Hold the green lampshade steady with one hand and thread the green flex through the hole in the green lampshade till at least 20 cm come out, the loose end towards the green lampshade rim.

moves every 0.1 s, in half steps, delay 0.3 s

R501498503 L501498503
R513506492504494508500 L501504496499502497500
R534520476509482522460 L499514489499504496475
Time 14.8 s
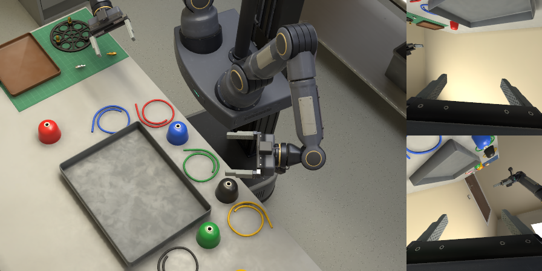C556 R450848574534509406589463529110e471788668 L533840473401510507493501400110e577784527

R553532457514472534460 L500526481498504493500
R562540449517466542460 L500534475499506491500
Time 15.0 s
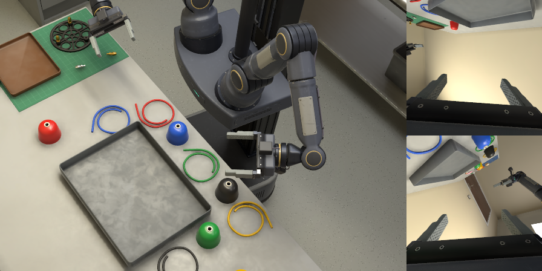C556 R451848574534509406589463529110e471788668 L533840473401510507493501400110e577784527

R565544446519464544460 L500538470497508490500
R567544447520462547460 L499542466496508488500
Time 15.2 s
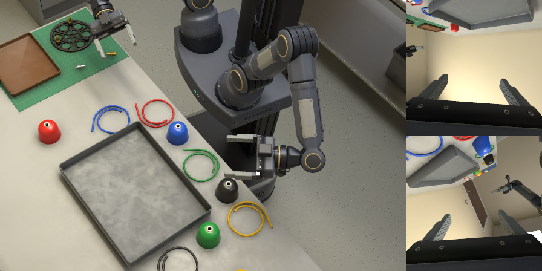C556 R455851571540516410589471534089e471788666 L533842471401512509491501400099e578785526

R564544448520462547460 L501544466496508488500
R562542449519464544500 L501544466496508488500
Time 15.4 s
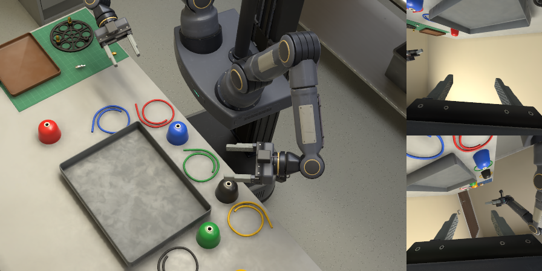C556 R461855565548529417588482544060e470788662 L533846468402516511489500401085e579787523

R560544448519464544500 L499544466498508489500
R560542448518464546500 L499542466498508487500
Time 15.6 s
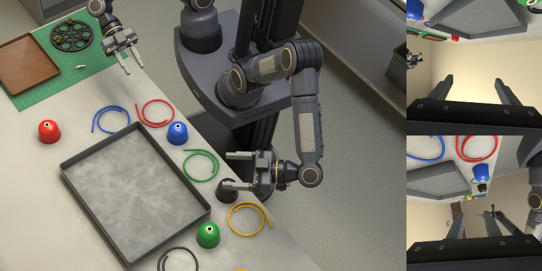C556 R468860559553543427583493555031e470788657 L533850464403520514486499401085e581790519

R560542448520464547500 L501542466496508486500
R557540450520464547500 L501542466496510488500
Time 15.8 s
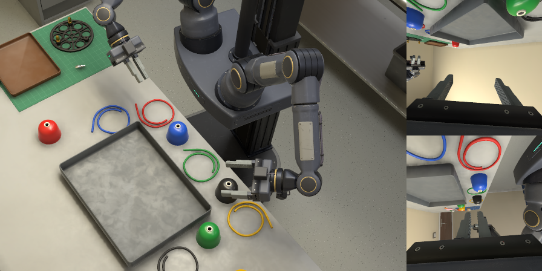C556 R474865553554556437575501566013e470787650 L533855461404524517482499402085e582793514

R555536449519462544500 L499544466496510488500
R555530449518462546500 L500544464496508486500
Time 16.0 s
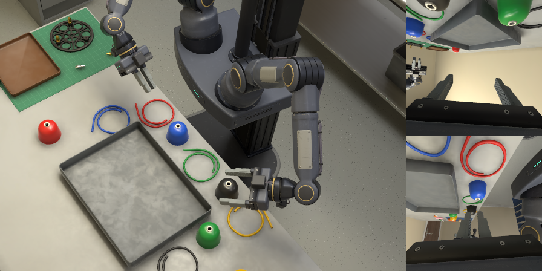C556 R480869548551569448565508576013e472787642 L533860457406529520479499402085e583797510

R553522450518464546500 L499542466496508486500
R553516448520464547500 L499544466496508488500
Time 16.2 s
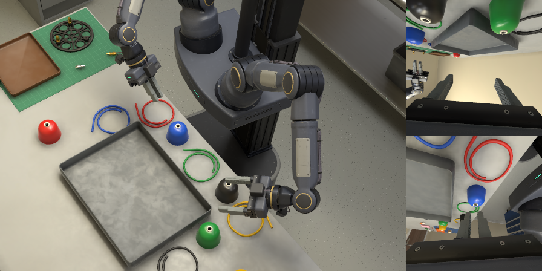C556 R486874542545580460552512584013e475786633 L533865453408533523475499403085e583800506

R552512446520464547500 L498542468498508489500
R552508446520462547500 L500538470498508489500
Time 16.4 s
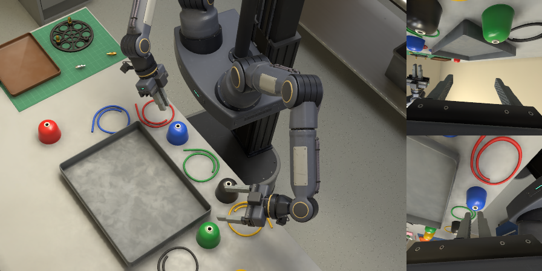C556 R492877536536589471539514591013e481787624 L532869449411538525472499404085e582805502

R549514449519464544500 L500530477497506490500
R546528450517466542500 L501526479496506492500
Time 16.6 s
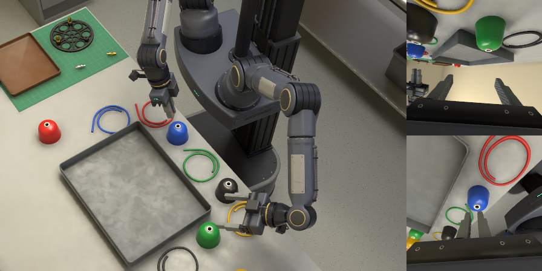C556 R497878531524596482524512596013e489788614 L532874445413542527469499405085e582809498

R533544465512474532500 L502522482498504493500
R518556483505486516500 L501520485497504495500
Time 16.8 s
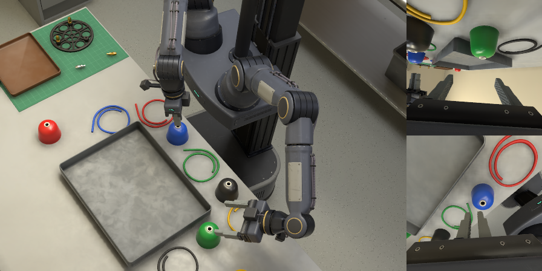C556 R502879525510599492509507599013e498791605 L532878442416545530466500406085e581813495

R503548497 L498512493499502496500
R501526503 L499504497
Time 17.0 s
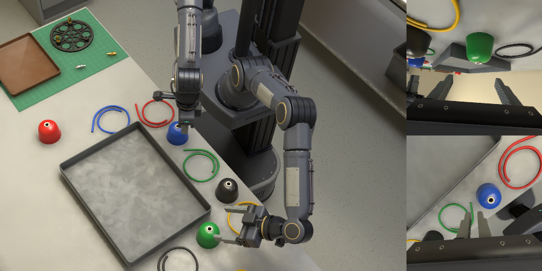C556 R507883520496600498496502600013e507796597 L532881440418548531464500407085e580816492

hold
R501498503500500500500
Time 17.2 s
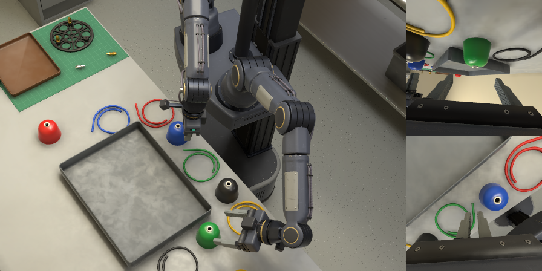C556 R508889518491600500493500600013e511800592 L532883438419549532463500407085e579819490

hold
R501498503
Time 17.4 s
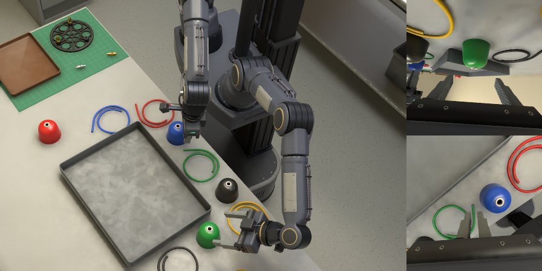C556 R508891518491600499493500600013e511801591 L532883437420550532463501407085e578820490

R501498503
hold
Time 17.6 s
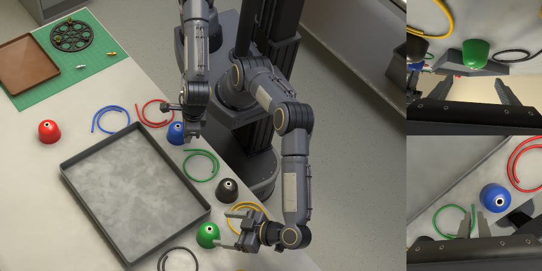C556 R508891518491600499492500600013e511801591 L532883437419550532463501407085e578820490

R503496505 L503496505
hold
L503496505
hold
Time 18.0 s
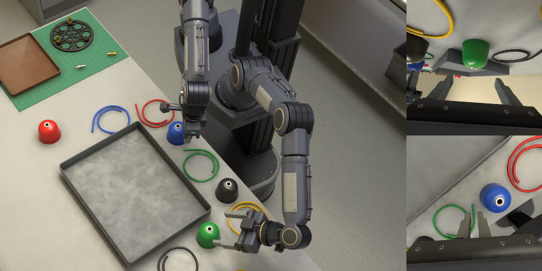C556 R508891518491600500493500600013e511801591 L532883437419550532463501407085e578820490

hold
R499524502 L484528509
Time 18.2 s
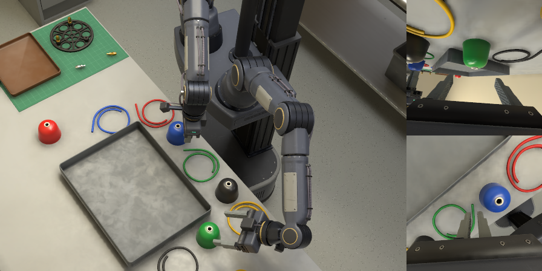C556 R508890518491600499493500600013e511801591 L532883438419550532463500407085e578820490

R498546499 L467560516
R496554499 L459574520
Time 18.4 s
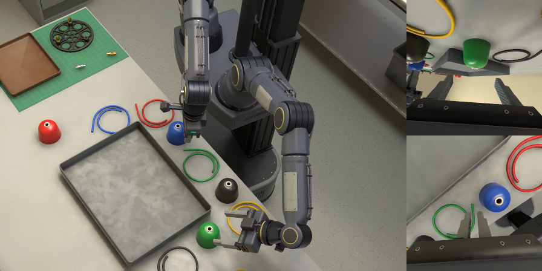C556 R508890518491600499493500600013e511801591 L532883438419550532463500407085e578819490

R497546497 L464564518
R498536499 L474548514
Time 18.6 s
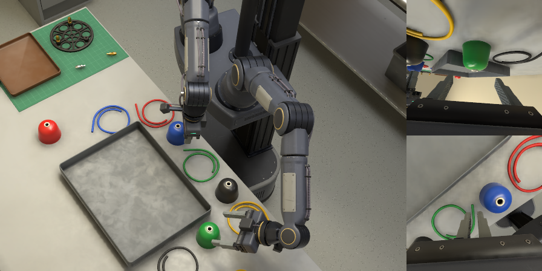C556 R508893518491600500493500600013e511801591 L530887439419550532463500407085e578820490

R500528500 L482534511
R499516502 L489518507
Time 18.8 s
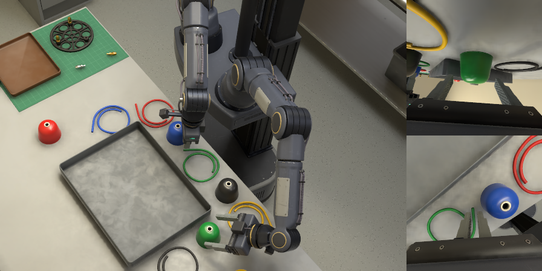C556 R508899518491600500493500600013e511804589 L526895440419550532463501407085e577822488

hold
hold
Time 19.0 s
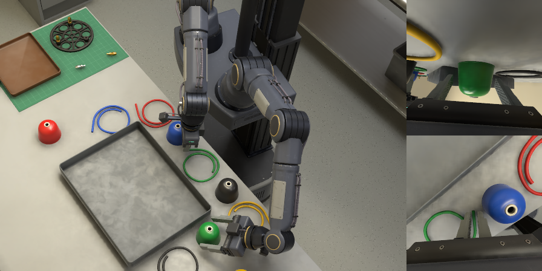C556 R507903517491600500493500600013e511806587 L524900441419550532463500407085e576824487

L501498503498500499460
R501498503500498500500 L501498503498500499460
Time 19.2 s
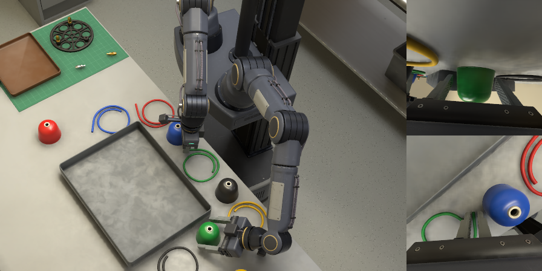C556 R507904517491600500493500600013e511807586 L523901442419550532463500407085e576825486

L501498503500500500460
hold
L501498503500500500460
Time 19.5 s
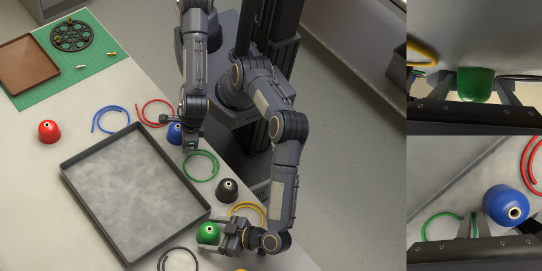C556 R507904517491600500493500600013e511807586 L523901442419550532463500407085e576825486

L501498503500500500490
L501498503500500500490
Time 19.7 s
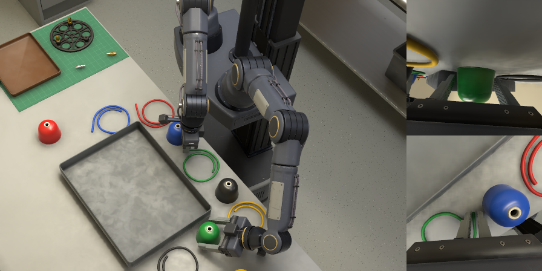C556 R507904517491600500492500600013e511807586 L523901442420550532463500407071e576825487

L501496503500500500490
hold
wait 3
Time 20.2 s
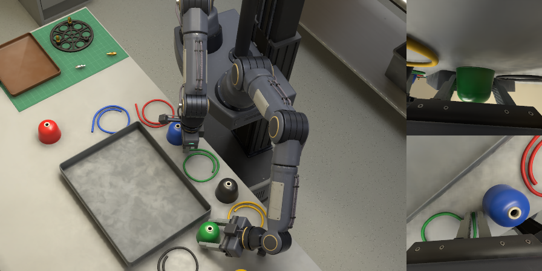C556 R507904517491600500492500600013e511807586 L523901442420550532463500407069e576825486

R501500503
R499504502
R499506502
R499506502
R501506503
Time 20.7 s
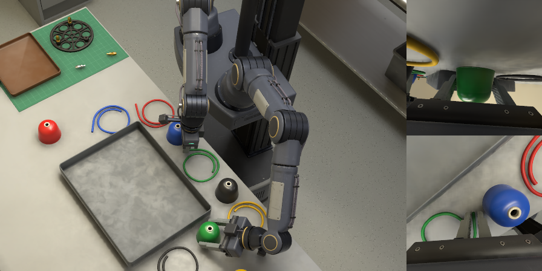C556 R507904517491600500492500600013e511807586 L523901442420550532463500407069e576825487

R501508503
R501508503
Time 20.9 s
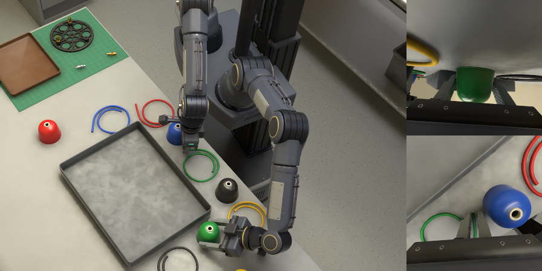C556 R507905517491600500492500600013e511807586 L523901442420550532463500407069e576825487

R501498503
hold
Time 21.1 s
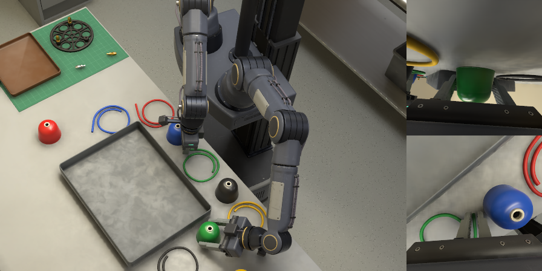C556 R507906517491600500492500600013e511807586 L523901442420550532463500407069e576825487

hold
hold
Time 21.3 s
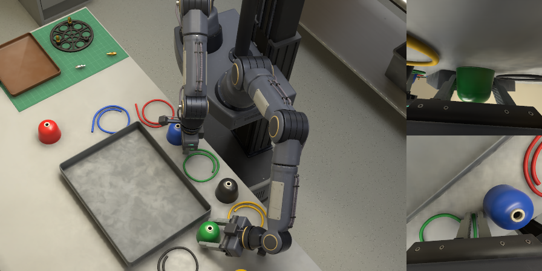C556 R507906517491600499492500600013e511808585 L523901442420550532463500407069e576825487

hold
hold
R507498504
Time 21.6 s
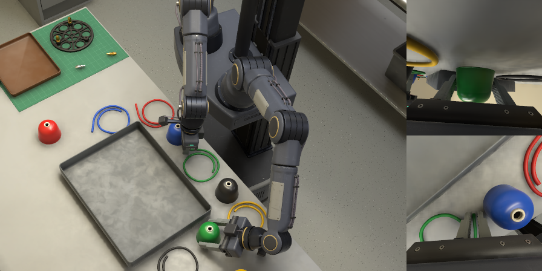C556 R507906517491600500492500600013e511808586 L523901442420550532463500407069e576825486

R514498509
R518498510
R515498511
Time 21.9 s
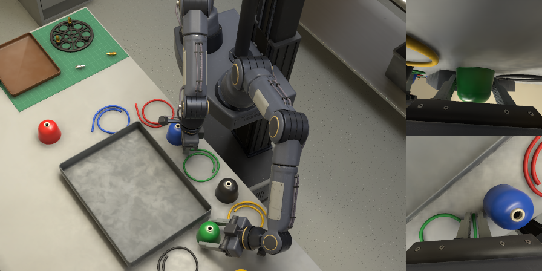C556 R507906517491600500492500600013e511808586 L523901442420550532463500407069e576825487

R512498515
R510498520
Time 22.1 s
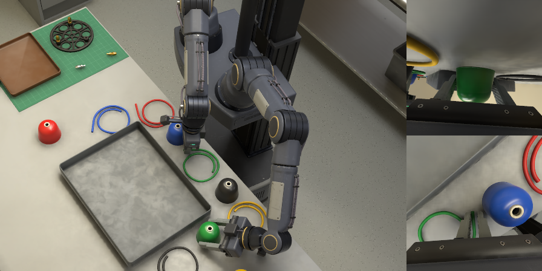C556 R509906518491600500492500600013e512807586 L523901442420550532463500407069e576825487

R507498517
R504498508500500500503
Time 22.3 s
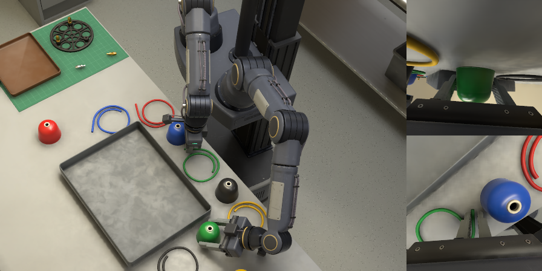C556 R510906519491600500492500600013e512806586 L523901442420550532463500407069e576825487

R503498497
R504498493
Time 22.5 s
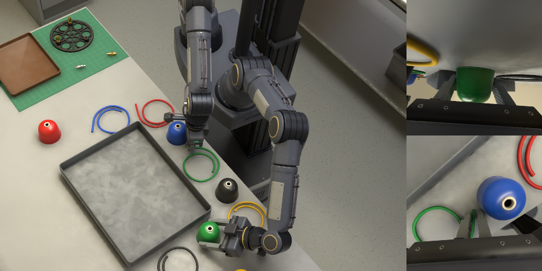C556 R511906521491600500492500600013e513805587 L523901442420550532463500407069e576825487

hold
hold
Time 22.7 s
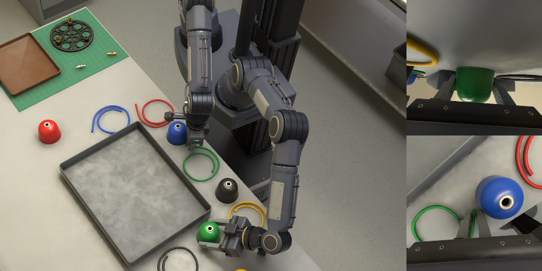C556 R511906521491600500492500600013e513805588 L523901442420550532463500407069e576825487

hold
hold
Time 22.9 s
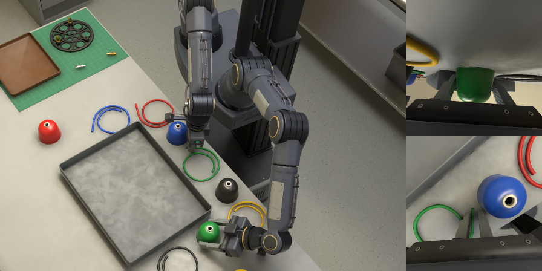C556 R512906520491600500492500600016e513805587 L523901442420550532463500407069e576825487

hold
R504500499500492500500
R508500496500488500500
R515498499
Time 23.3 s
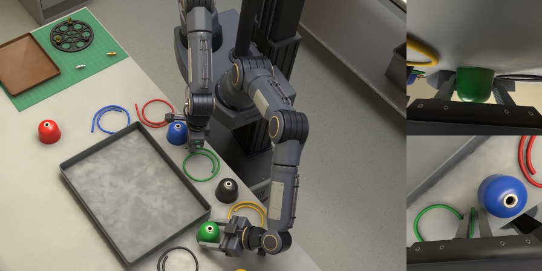C556 R512906520491600500492500600016e513806587 L523901442420550532463500407069e576825487

R520498505497504501500
R527498507497520501500
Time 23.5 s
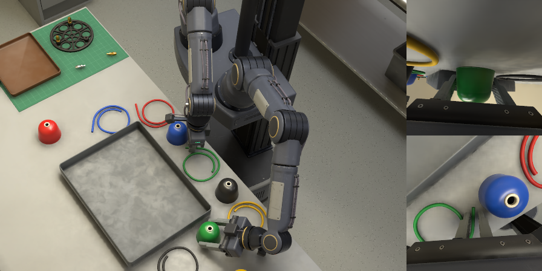C556 R512906520492600500488499599016e513806587 L523901442420550532463500407069e576825487

R526498505500530500500
R516498503500524500500
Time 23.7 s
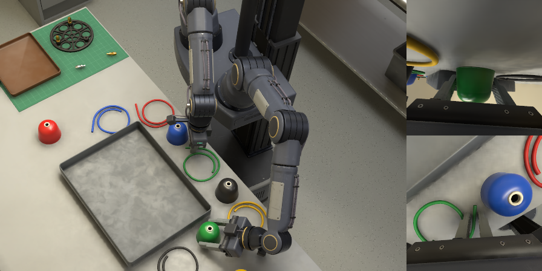C556 R514906519492600499487500599016e514806587 L523901442420550532463500407069e576825487

R506500502
hold
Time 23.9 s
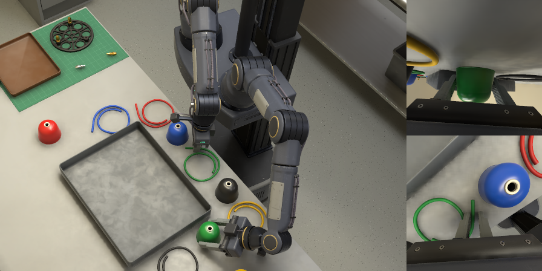C556 R517906520491600499495500600016e516805587 L523901442420550532463500407069e576825487

R501498503500500500484
hold
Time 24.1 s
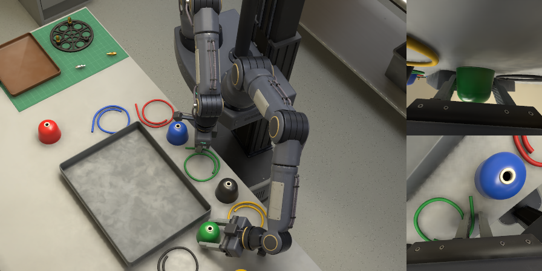C556 R518906520491600500503500600016e518806587 L523901442420550532463500407069e576825487

hold
hold
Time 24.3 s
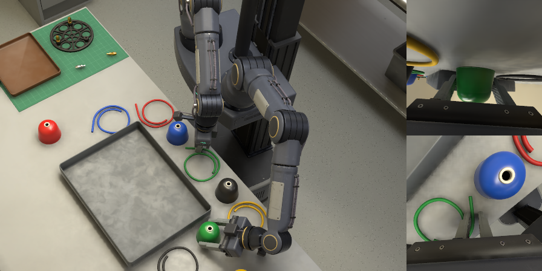C556 R518906520491600500503500600016e518806587 L523901442420550532463500407069e576825487

hold
hold
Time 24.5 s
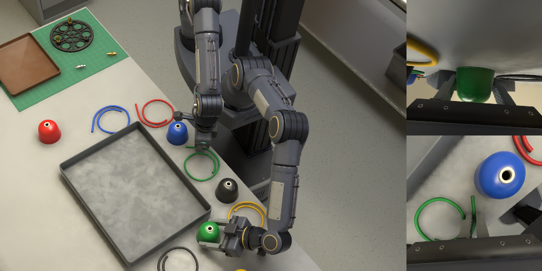C556 R518906520491600500503500600007e518806587 L523901442420550532463500407069e576825487

R498462499496496501500 L501452503487508506500
R495424496492494499500 L499408504475516513500
R493392496487492500500 L487384508463524515500
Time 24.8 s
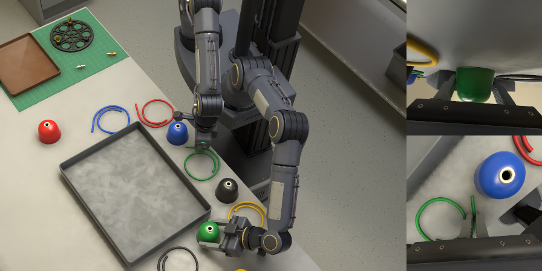C556 R518906520491600500503500600006e518806587 L523901442420550532463500407069e576825487

R492382493487490502500 L471394511456528519500
R491372490485490501500 L447422518451532521500
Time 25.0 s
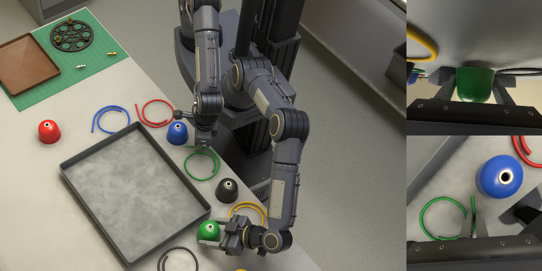C556 R518901519491600498501502600006e518805588 L523895442419550532460494408069e576824487

R485374489485488501500 L431458523451532521500
R466380482480486502500 L414484528450532523500
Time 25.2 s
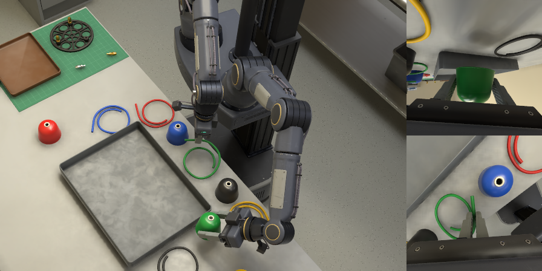C556 R517890518491599493498507600006e517800592 L521884442419550532453479414069e576817491

R444396477476484502500 L409496530450532523500
R415426469472482503500 L406500534450532523500
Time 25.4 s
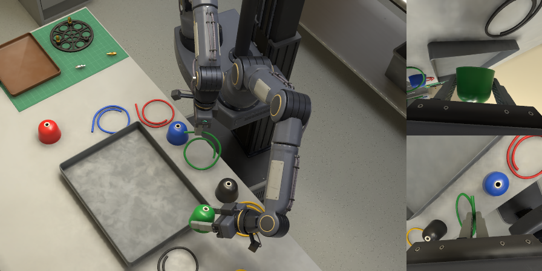C556 R516877517491599487494512599006e516795598 L515877444419549533446461426069e575812494

R396462465469480504500 L407500532451532521500
R382486462469478504500 L405502531451532521500
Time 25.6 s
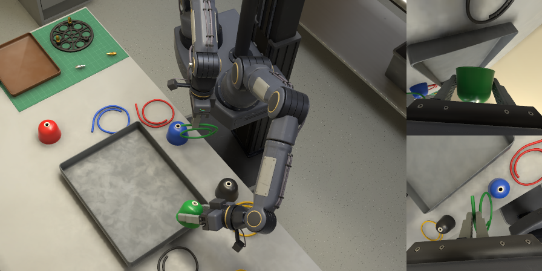C556 R511865515491598480489519597006e514791602 L506876447419548533442444441069e573811494

R382498462467478504500 L407502532451532521500
R391516454468478502500 L409502532448532522500
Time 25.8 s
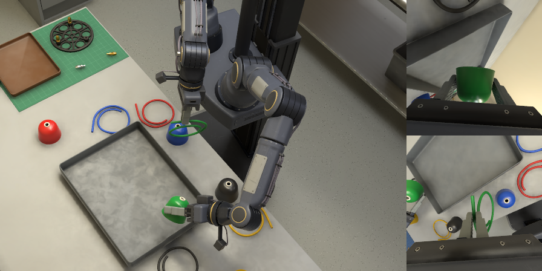C556 R502858511492595470482529594006e509788606 L496877450419548534441431458069e571811494

R409536446468478502500 L409500530450530523500
R443564436470480502500 L407500530450530523500
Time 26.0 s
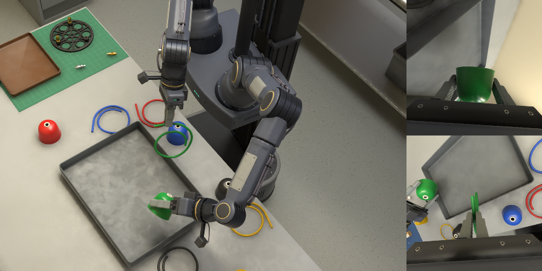C556 R490857507494591459474538589006e502788608 L486877453420548535443420479069e568812493

R480586430472482503500 L409506532450532523500
R515598431478486503500 L425526534451530521500
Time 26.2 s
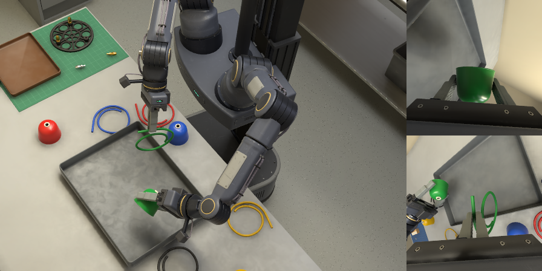C556 R479860502497586449467548582006e493790609 L476877456420548536449414500069e565813492

R531600434482488502500 L442546535453528520500
R534594442485490501500 L464560532463522515500
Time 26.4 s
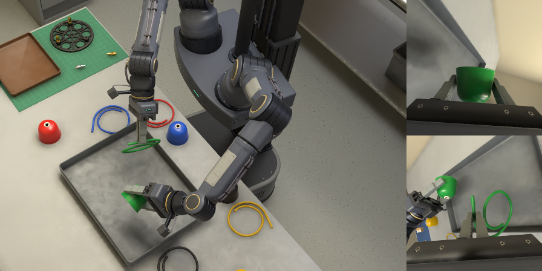C556 R473867495500580440461556573006e486795606 L466878459420548536457412522069e562815490

R532586450487492500500 L480560527473518512500
R526568460489494501500 L494538517485510506500
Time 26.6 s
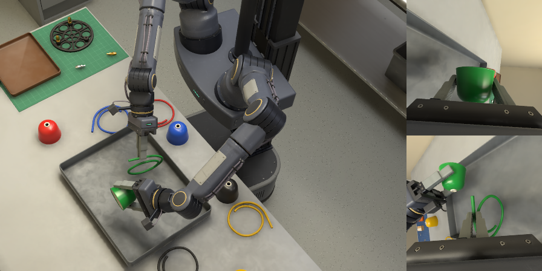C556 R475877488502575434457560567006e482801600 L459882462420548537467415541069e558818489

R522546472492494499500
R513524486
